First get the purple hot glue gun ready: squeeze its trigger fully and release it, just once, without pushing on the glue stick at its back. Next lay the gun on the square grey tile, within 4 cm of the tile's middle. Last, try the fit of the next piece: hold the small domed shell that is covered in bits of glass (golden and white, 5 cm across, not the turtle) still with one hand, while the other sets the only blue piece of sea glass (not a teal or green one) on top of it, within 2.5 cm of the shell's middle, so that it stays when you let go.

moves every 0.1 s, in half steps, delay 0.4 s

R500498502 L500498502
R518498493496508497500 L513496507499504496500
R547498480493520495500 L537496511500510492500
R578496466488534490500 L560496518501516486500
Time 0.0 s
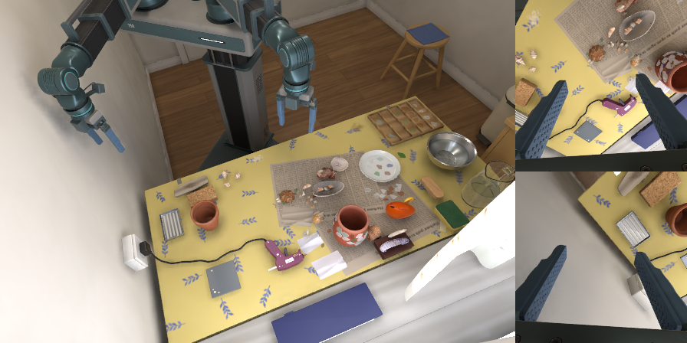C555 R370667394500600500591500458080e371604420 L511667401500600500591500457080e500604424

R600494454485546485500 L575494521501522482500
R614492448485552481500 L587492525500526478500
R620490446486554479500 L597490527503528474500
R623486444486556475500 L603486528505530472500
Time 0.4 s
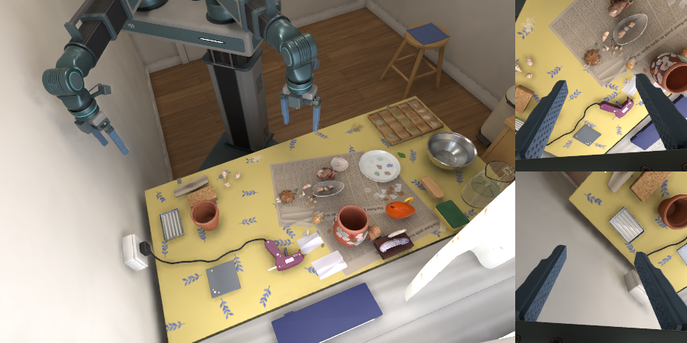C555 R376666391502600497586496450080e374604419 L516666402504600500588497453080e502604425

R621482444487556473500 L603482526505530472500
R619480443487556471500 L601480527507530473500
R621476444488556467500 L601476527510532471500
R620474446491556464500 L599474527512532472500
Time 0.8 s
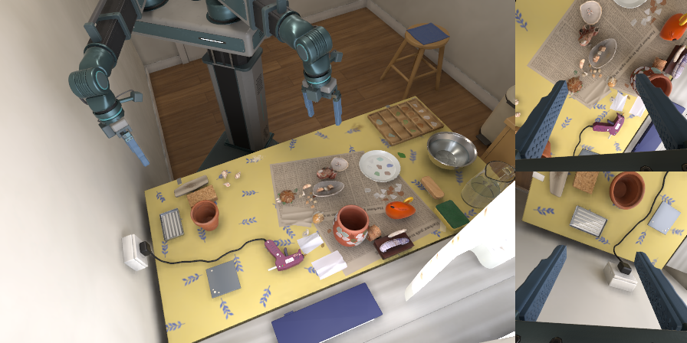C555 R401665380512598484560480423080e388604416 L535665406520598499576484437080e509604429

R620470446493556462500 L599470527512532472500
R618468445493554460500 L599468527514532470500
R619464443494552458500 L599464527516532468500
R619460443495550454500 L595460524520530469500
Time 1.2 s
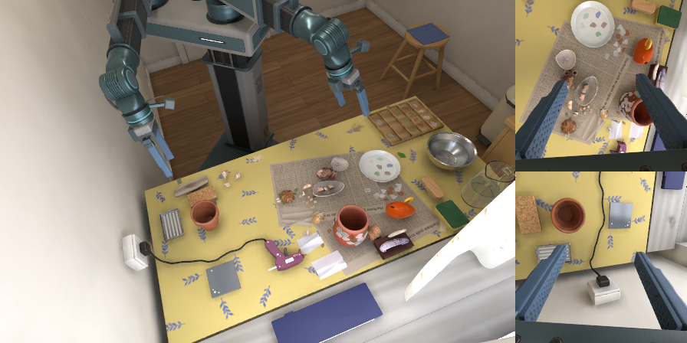C555 R427662368523592469518464408080e404604412 L557662411538592498555475421080e517604433

R616456445497550453500 L591458524520528469500
R612452448497546451500 L583456522520528471500
R607450451498542449500 L575458522519526473500
R594450457499536451500 L566458519521522474500
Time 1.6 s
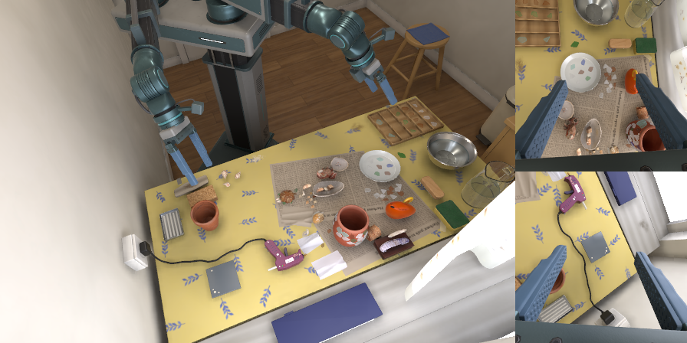C555 R452656356533583454472462412080e421604409 L578656416556583496530476408080e525604437

R583452461498532455500 L558460517521518475500
R567456468499526461500 L548464513516516479500
R555460476498520467500 L542466512516514483500
R535470486498512477500 L527474509510510488500
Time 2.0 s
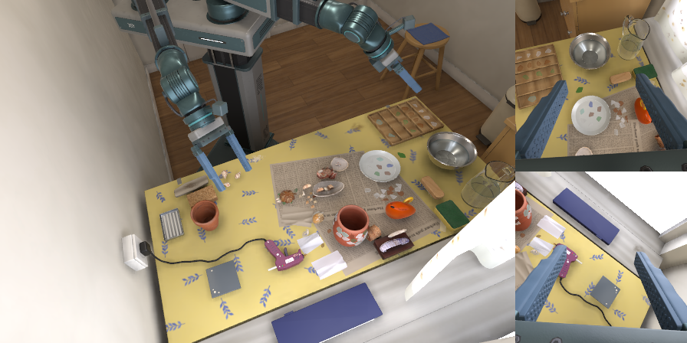C555 R476647344543568441434479428080e437604405 L596648420570571495507486401080e532604441

R513484494
R502492500 L499492504500500498500
hold
hold
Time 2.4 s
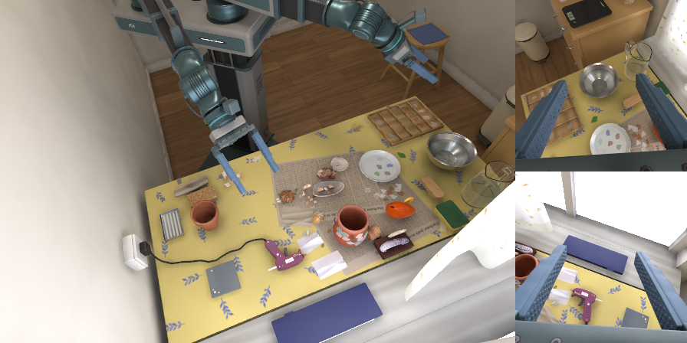C555 R490639338548556433420498441080e447604402 L606642423579561495495499400080e537604443

hold
hold
L497494504
hold
L497494504500500500500
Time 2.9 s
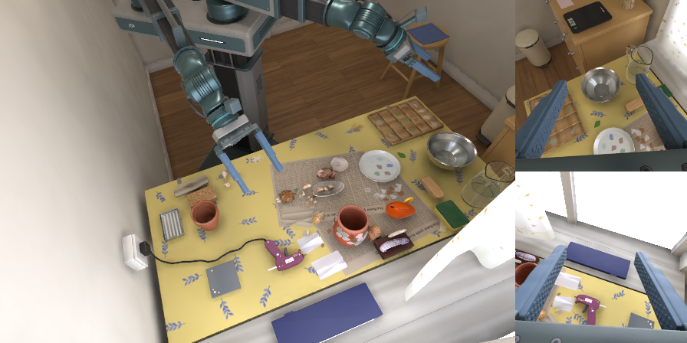C555 R491638337549555432419500441080e448604402 L606641423580560495494500400080e537604443

hold
R498496502
hold
R498498502 L500498502
R498504502e500508498 L500504502e502508498
R498512502e500516500 L498512502e502516500
R500518502e500524500 L498518502e500524500
R499524504e502528500 L498524502e500528500
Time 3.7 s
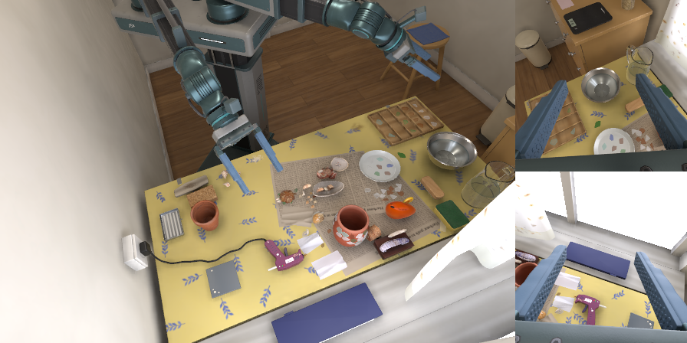C555 R491638337549555432419500441080e448604402 L606641423580559495494500400080e537604443

R499532504e502536500 L499532504e502536500
R498538502e500542498 L499538504e502542500
R498544502e503544496 L498544502e502544498
R498550502e503544496 L498548502e504544499
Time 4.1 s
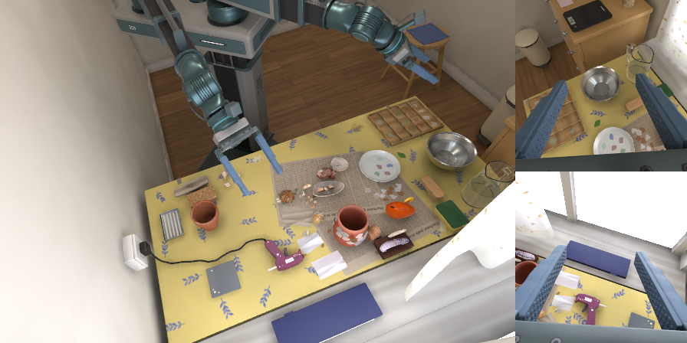C555 R491641337549555432419500441080e448606402 L606644423580559495494500400080e537606443

R500554502e505546495 L498554502e507546497
R500552502e503546496 L500552502e506546499
R497550504e502546498 L500550502e504546499
R497548504e500546498 L500548502e502546500
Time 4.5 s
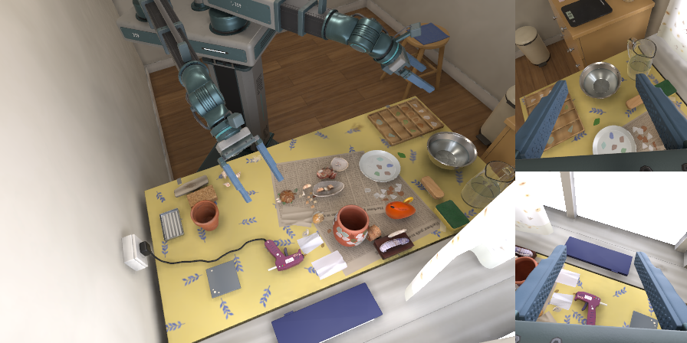C555 R491650337549555432419500441080e448615402 L606653423580560495494500400080e537615443

R498546502e502544498 L498546502e502544500
R500546502e502546498 L498546502e500546500
R500550502e502546498 L498548502e502546500
R500550502e502546498 L500548502e502546498
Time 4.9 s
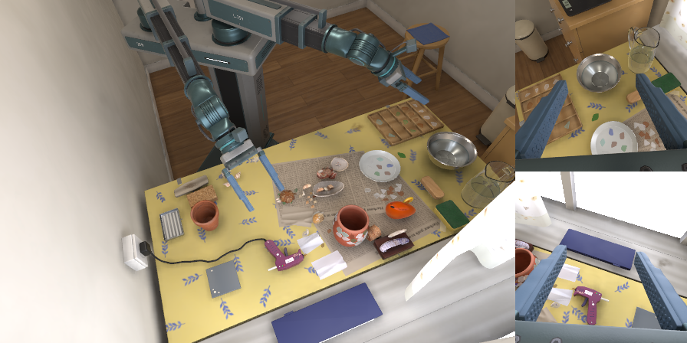C555 R491660337548556433419500441080e448625402 L606663423579561495494500400080e538625443

R498548502e502546498 L499548504e502546498
R498548502e500546498 L497548504e502546500
R498546502e500546500 L498546502e500546500
R500546502e500546498 L498546502e502546498
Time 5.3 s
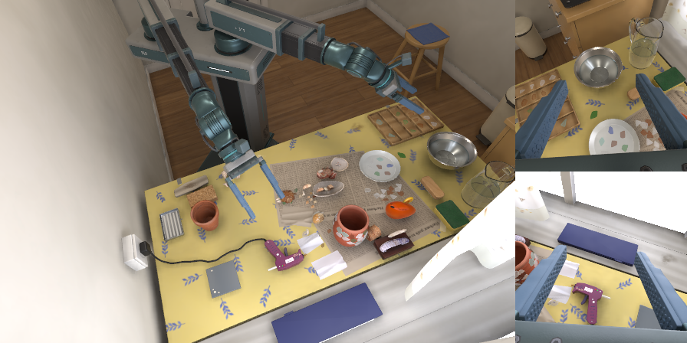C555 R491670337548556433419500441080e448635402 L606673423579561495494500400080e537635443

R500548502e502546498 L500548502e502546498
R498548502e502546498 L500548502e504546499
R498550502e500546498 L500550502e504546499
R498546502e500546500 L498546502e502546498
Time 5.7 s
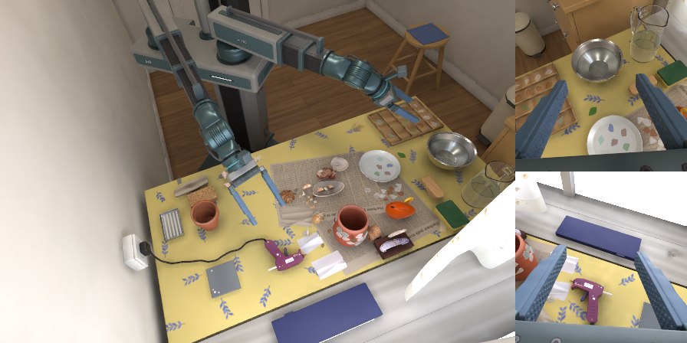C555 R491680337548556433419500441080e448645402 L606683423579561495494500400080e537645443

R500546502e502546500 L498546502e500546498
R499548504e502546500 L498548502e502546498
R500548502e502546498 L500548502e502546498
R498546502e500544498 L500546502e502544498
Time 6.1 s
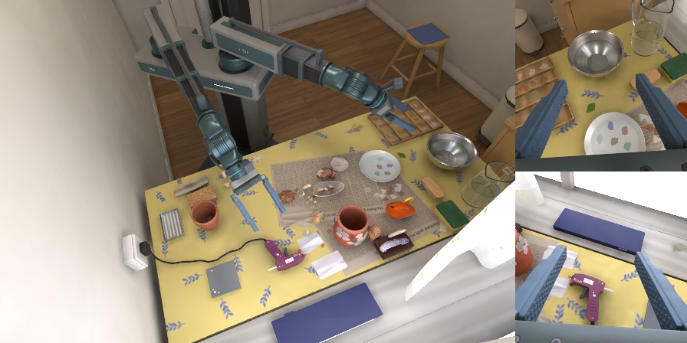C555 R491690337548556433419500441080e448655402 L606693423579561495494500400080e538655443

R498546502e500544498 L500546502e502544498
R498550502e502546498 L498550502e502546498
R500548502e502546498 L498548502e502546498
R500548502e502546498 L500548502e502546498
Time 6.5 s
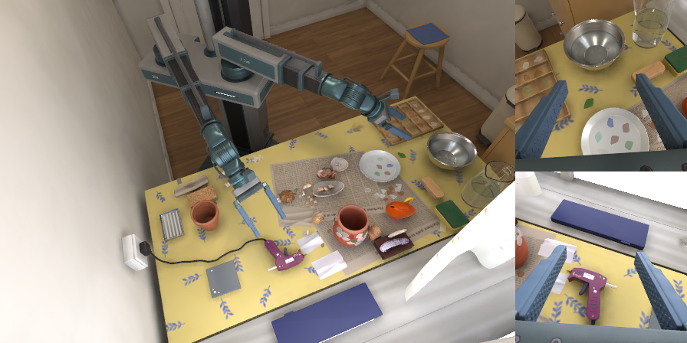C555 R491700337548556433419500441080e449665402 L606703423579561495494500400080e537665443

R500546502e500546500 L500546502e502546500
R498548502e500546498 L500548502e502546498
R498548502e500546498 L498546502e500546498
R498546502e500546498 L498546502e500546498
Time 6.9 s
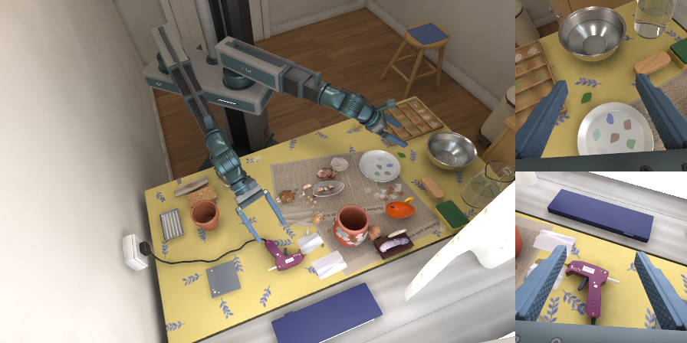C555 R491710337548556433419500441080e448675402 L606713423579561495494500400080e538675443

R500546502e502546498 L498548502e502546498
R500546502e502546498 L500548502e502546498
R500546502e502546498 L500544502e502546498
R500542502e500546500 L500540502e500546500
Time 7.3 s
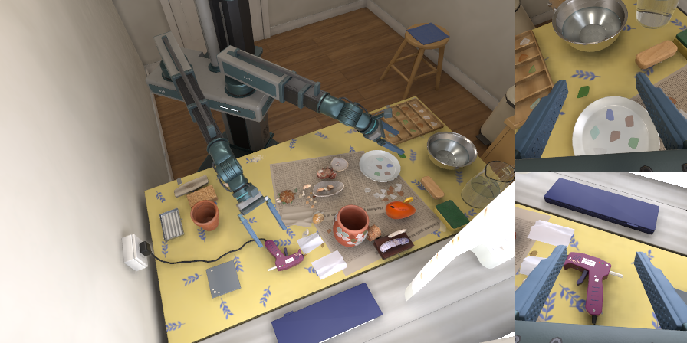C555 R491720337548556433419500441080e448685402 L606723423579561495494500400080e538685443

R500536502e498546502 L498536502e496546499
R498528502498500498500e500536502 L498528502e498536500
R498520502e500526500 L498520502e500526498
R498510502e500516500 L500512500e502516498
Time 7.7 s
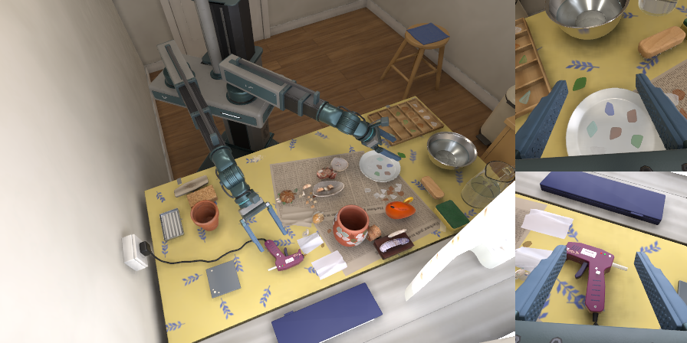C555 R491730337549556433419500441080e448695402 L606733423579561495494500400080e537695443

R500504502e502508500 Le502508498
L500498502
hold
hold
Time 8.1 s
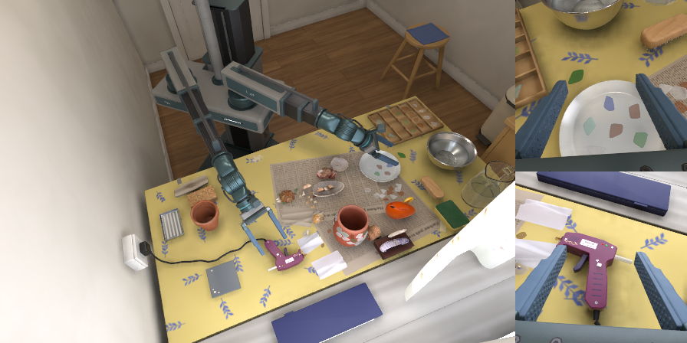C555 R491737337549555432419500441080e448703402 L606740423580559495494500400080e537703443

hold
R504510501505500505500 L498498500500500500465
R510524500513500509500 L498500498500500502500
R513534498516498511500 L499502496
R512538500520498514500 L498500498500500502500
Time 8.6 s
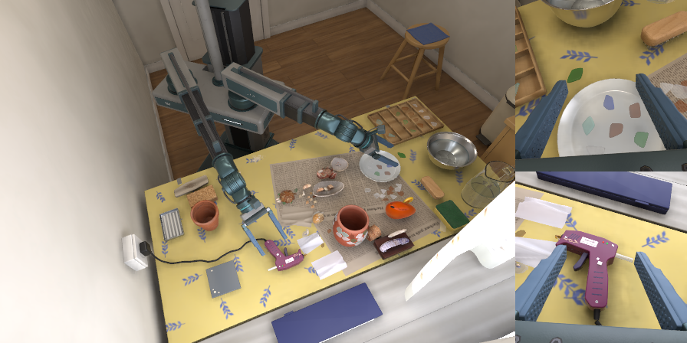C555 R491738338549555432419500441080e448703402 L606741423580559495494500400080e537703443

R508538500520498514500 L498500498
R506534499518500514500 L498500498500500502500
R502528498516500511500 L498500498
R502522498514500511500
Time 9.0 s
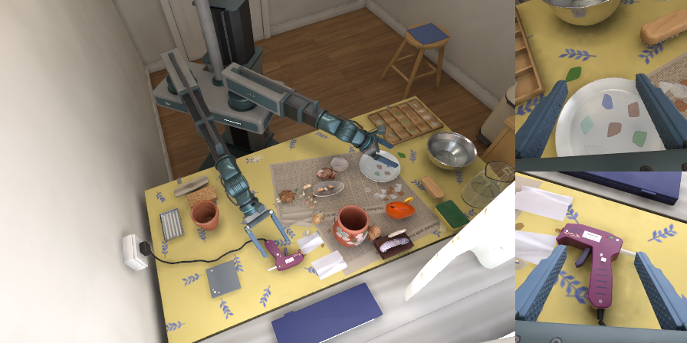C555 R493743337546562437419500441080e451703399 L606742423580560495494500400080e537703443

R500516498513500509500 L498498498500500502500
R502512500509500508500
R500506500505500505500 L498498500
hold
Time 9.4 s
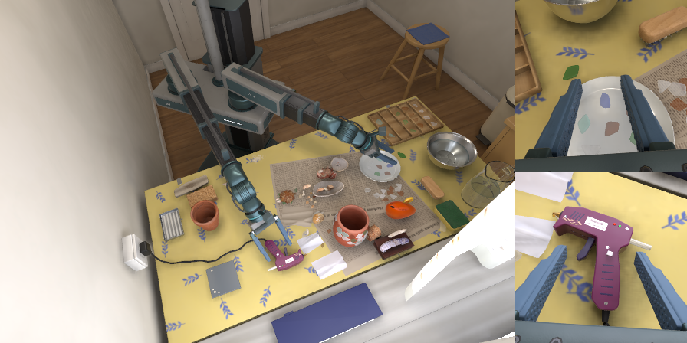C555 R494750337540574446420500440080e457704393 L606743422579561495494500400045e538704442

hold
R500496502500500500460
R500496502500500500460
R500496502500500500460
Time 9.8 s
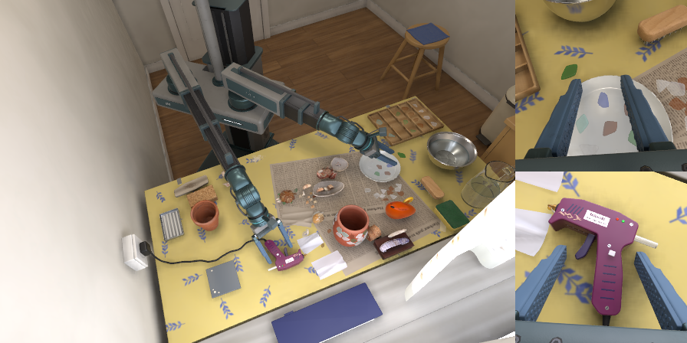C555 R495754336536579451420500440080e459704389 L606743421578562495494499400045e538704442

hold
R498496502500500500460
R498496502500500500460
R498496502500500500490
R500496502500500500490
R500496502500500500490
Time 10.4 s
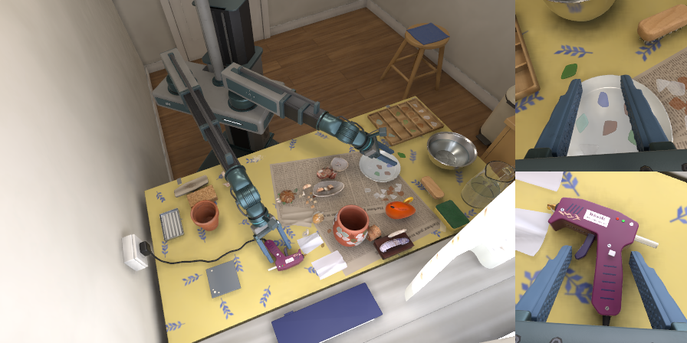C555 R495754336536580451420500440061e460704389 L606743421578562495494499400045e538704442

R500496500500500500490
R500496500500500500490
R500496502500500500490
R500496502500500500490
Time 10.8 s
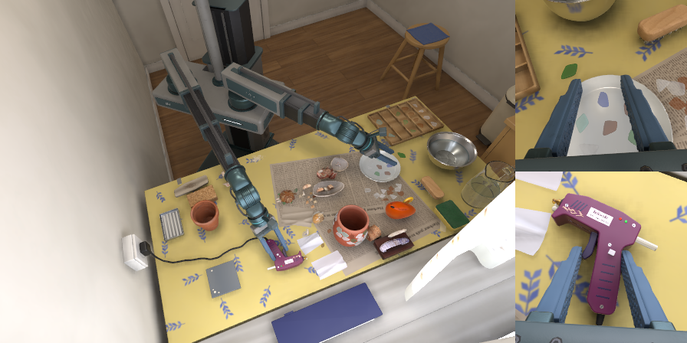C555 R495754336536580451420500440041e459704389 L606743421578562495494499400045e538704442

R500496502500500500490
R500496502500500500490
hold
hold
hold
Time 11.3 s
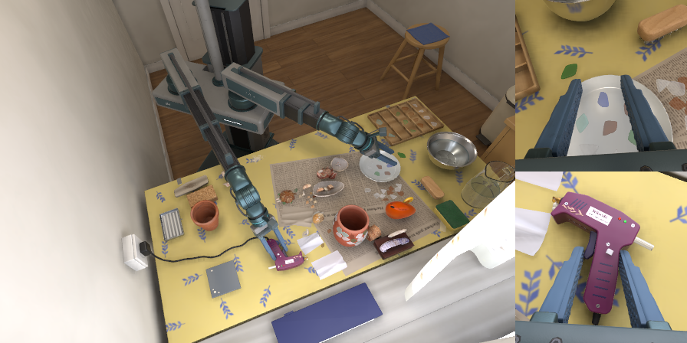C555 R495754336536580451420500440040e459704389 L606743421578562495494499400045e538704442

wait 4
R500496500500500500522
hold
hold
R498496502
hold
hold
R497494504 L498498502500500500495
R486494510 L500508502500500508500
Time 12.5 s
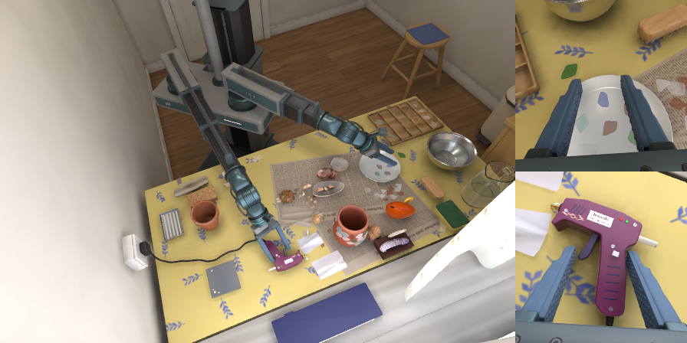C555 R495754336536580452420500440062e460704388 L606743421578562495494499400045e538704442

R475496516 L500520502501500515500
R470496519 L502524502501500516500
R474496517 L500522502501500516500
R484496511
L498502500
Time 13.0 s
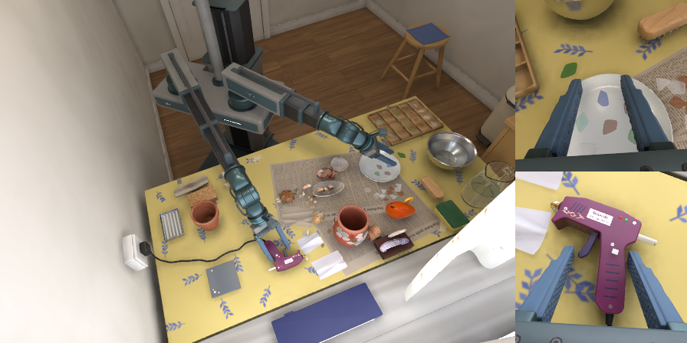C555 R494754337536580451420500440062e459704389 L606744421577564495494500400045e539704442

hold
R500496502500500500460
R500496502500500500460 L500496502
R500496502500500500460
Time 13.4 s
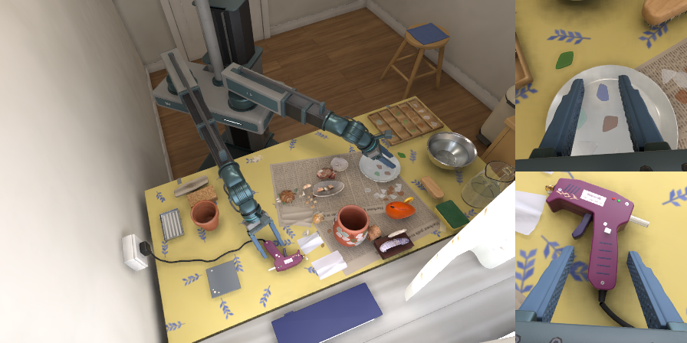C555 R489754340536580451420500440062e454704392 L606749421570571496494500400040e543704441

R500496502500500500460
R500496502500500500460
hold
R500494502498500498500
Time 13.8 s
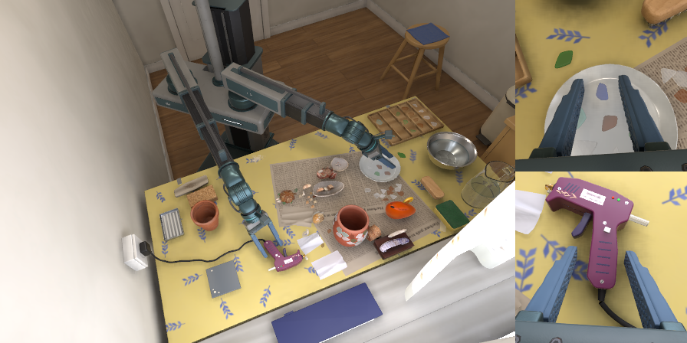C555 R489754340536580451420500440048e454704392 L606749421570572496494500400040e543704441

R500484502493500495500
R498472502486500489500
R498462502480500486500
R498458502480500486500
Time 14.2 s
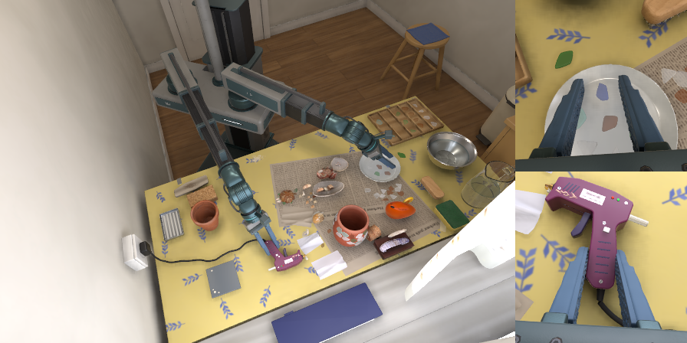C555 R489754340536580451420500440030e454704393 L606749421570572496494500400040e543704441

R498470502488500490500
R498486502495500495500
hold
hold
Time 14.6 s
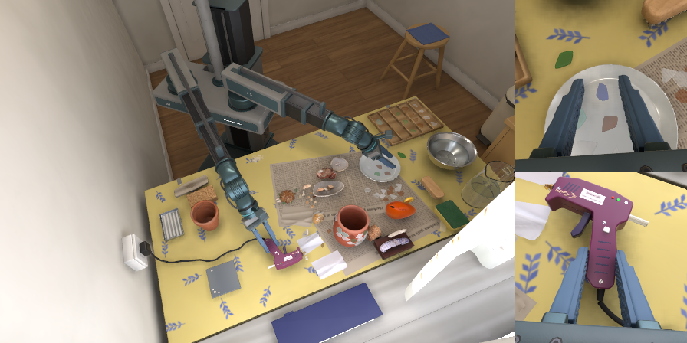C555 R489749340542572444420500440030e451704397 L606749421570572496494500400040e543704441

hold
R500494502
R499494504498500500500
hold
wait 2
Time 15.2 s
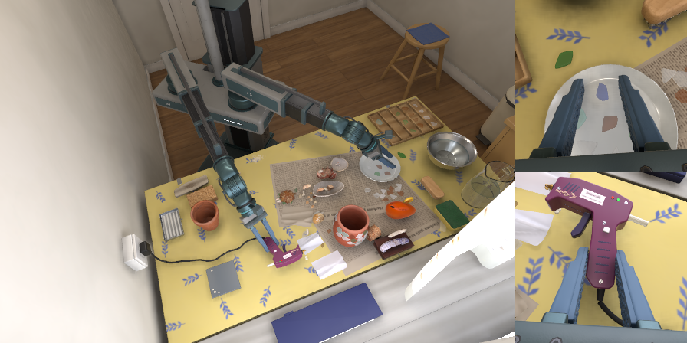C555 R489747340544568441420500440030e449704399 L606749421570572496494500400040e543704441

R471494490498504500500 L498496502500500500484
R443492481498508498500
R417492474498510498500
R408492472496510497500
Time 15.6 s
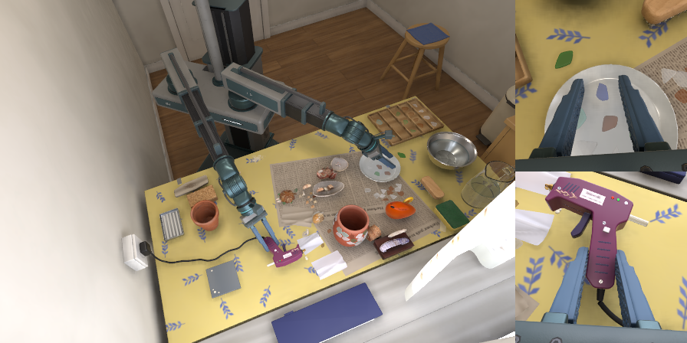C555 R489746340544568441420500440030e449704400 L606749421570572496494500400040e543704441

R400490469496512499500
R399490466496514499500
R399490466496514499500
R398492468496514499500 L500496502
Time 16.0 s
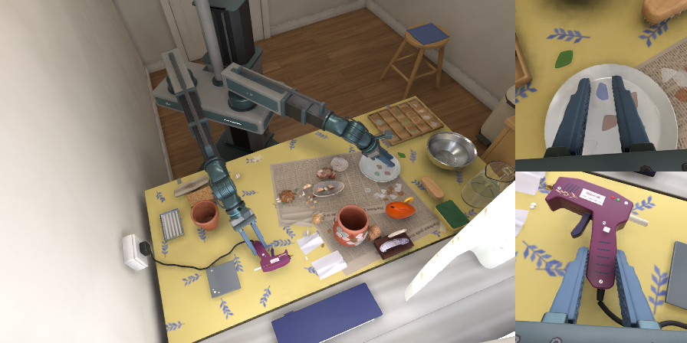C555 R476746336541567438417500445030e442704398 L606749421570572496494500400024e543704441

R397492472498514500500 L502500502499500504500
R397494474498514500500 L502506502499500506500
R397498484502512500500 L500508502500500508500
R395504494504512503500 L500508502500500508500
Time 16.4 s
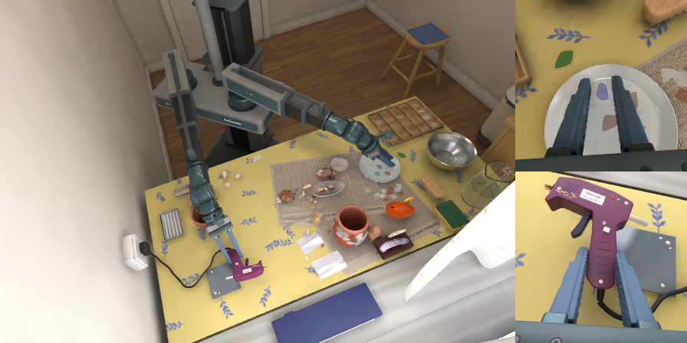C555 R455745329536565433412500453030e426704395 L606749421570572496494500400024e543704441

R406510502507510503500 L502506502501500506500
R430514505511506504500 L502506502501500506500
R484516497511496504500 L500506502501500506500
R536514491509486506500 L500504502499500506500
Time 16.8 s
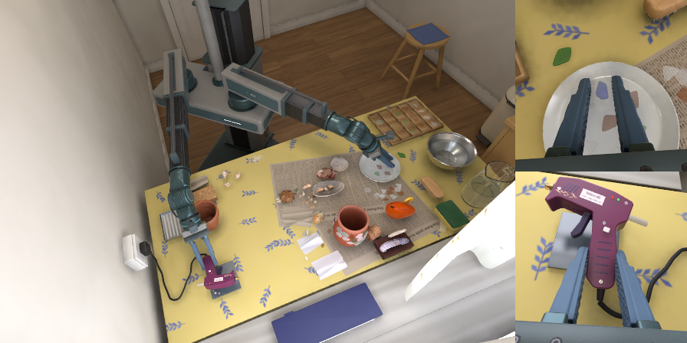C555 R434745324530565430408500461030e411704392 L606751421566575496494500400024e545704441

R561512489509484506500 L500504502499500504500
R554510492509486504500 L500502502499500504500
R540508493507488503500 L500500502
R529506495506492503500 L500500502500500502500
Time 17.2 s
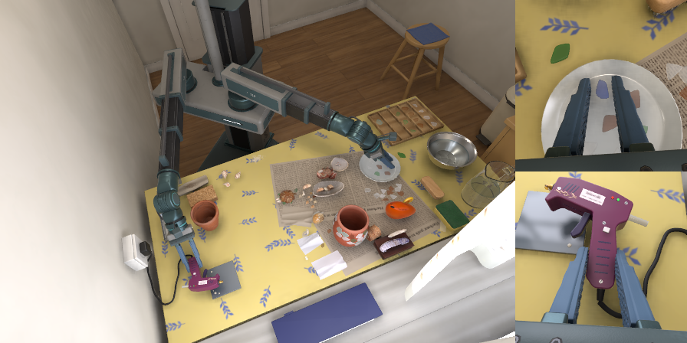C555 R425748323527571435408500462030e402704390 L606753421563578496494500400024e547704440

R516502499504496501500
hold
L498496502500500500500
R498496502500500500510 L498496502500500500487
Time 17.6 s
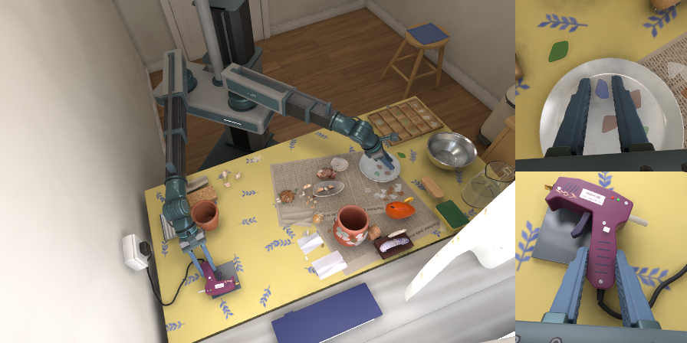C555 R435751321531576442412499453030e409704383 L607754421561579496494500400024e549704440

R498496502500500500508
hold
L500496500
hold
R500496502
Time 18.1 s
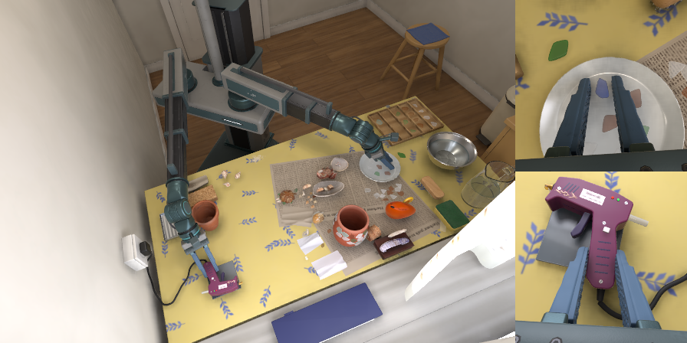C555 R437752321531577444412500452030e411704381 L606754422560580496494500400024e549704440

R500496502500500500509 L500496502
L500496502500500500496
L500496502500500500505
hold
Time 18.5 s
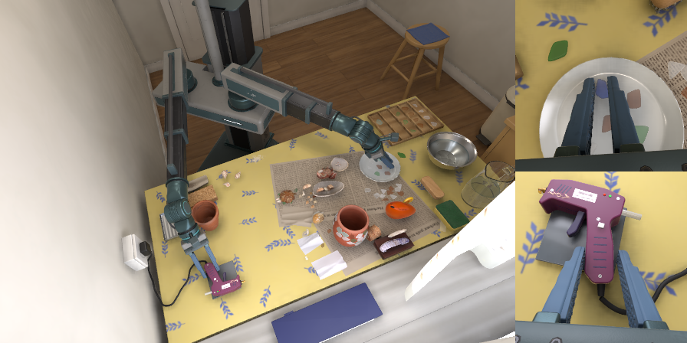C555 R436752321531577444412500452038e411704381 L606754421560580496494500400014e549704440

hold
hold
R500496502500500500510
hold
hold
